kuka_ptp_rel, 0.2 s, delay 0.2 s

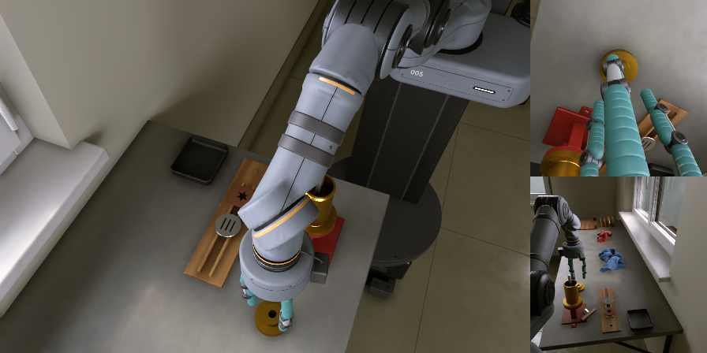R joints 25 -17 56 70 -17 64 -98, 661 -133 80, -1 0 -100, 95 -30 -2, 62. Torso joints 715. Base. Camera 929 -47 826, -55 -21 -81, -37 93 1

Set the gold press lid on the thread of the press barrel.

PTP_REL {A1 -0.30, A2 0.24, A3 0.55, A4 -0.67, A5 -0.44, A6 0.41, A7 -0.32}
